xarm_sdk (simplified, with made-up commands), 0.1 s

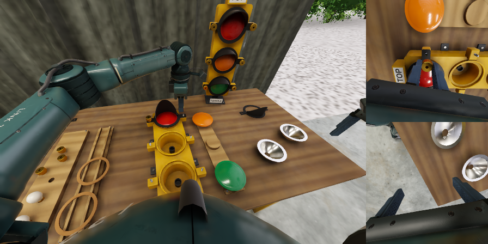R 321 -448 1026, 0 0 -100, 100 5 0, 110. L 543 35 981, -1 0 -100, -100 -6 1, 23. Base. Head 3 44. Camera 111 4 1306, 72 4 -69, 5 -100 0
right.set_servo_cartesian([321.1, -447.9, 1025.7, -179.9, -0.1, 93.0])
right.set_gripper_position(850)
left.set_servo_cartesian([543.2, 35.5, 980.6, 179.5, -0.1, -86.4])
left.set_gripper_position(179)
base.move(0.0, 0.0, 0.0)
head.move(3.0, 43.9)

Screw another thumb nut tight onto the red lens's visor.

right.set_servo_cartesian([321.2, -447.8, 1025.9, -179.9, -0.1, 92.9])
left.set_servo_cartesian([545.4, 31.6, 972.6, 179.5, -0.1, -86.5])
left.set_gripper_position(0)
base.move(-0.1, -0.1, 0.0)
